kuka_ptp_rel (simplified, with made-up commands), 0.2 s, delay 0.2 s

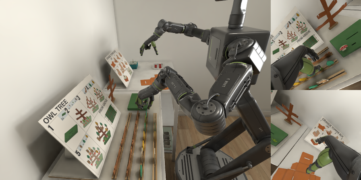R joints 99 71 -83 116 -105 75 -137, 476 -296 275, 0 0 -100, 100 8 0, 96, tips 15 -12 123, 24 105 124, 6 106 125, -10 40 66, -21 39 60. L joints 51 51 -64 128 28 -86 71, 450 182 103, 6 1 -100, -100 -6 -6, 21, tips 15 -29 125, 23 -65 125, 6 -65 125, -10 -40 66, -21 -39 60. Torso joints 444. Base. Camera 339 877 554, 20 -87 -44, -98 -19 -7

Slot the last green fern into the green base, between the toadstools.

L: PTP_REL {A1 -1.04, A2 0.31, A3 -0.35, A4 -0.70, A5 -0.69, A6 1.40, A7 0.03}
